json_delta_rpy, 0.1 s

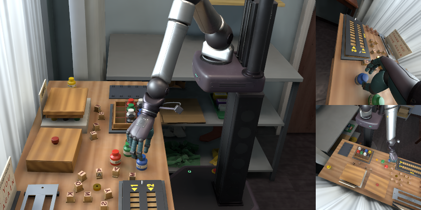R 395 440 865, 0 0 -100, 57 82 0, 32, tips 15 24 125, 24 70 125, 6 71 125, -10 40 66, -21 39 59. Base. Camera 465 1538 1693, -9 -86 -50, -100 8 5

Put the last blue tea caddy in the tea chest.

{"arm": {"position": {"x": 0.1, "y": -0.4, "z": -2.5}}}
